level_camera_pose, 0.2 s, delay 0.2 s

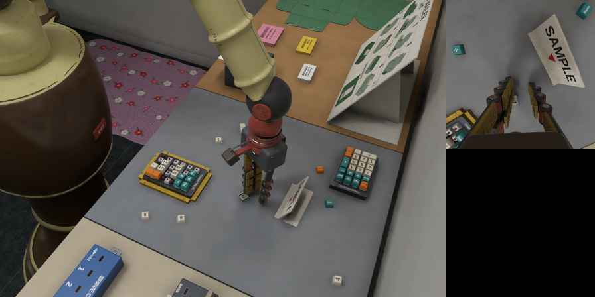R 82 749 553, 0 100 1, 56 1 -83, 28. Base. Camera 779, 0 74 67, 100 0 0
R520687388500600501556501417028 B500500500

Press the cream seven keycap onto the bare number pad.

R521688389500600501556501417028
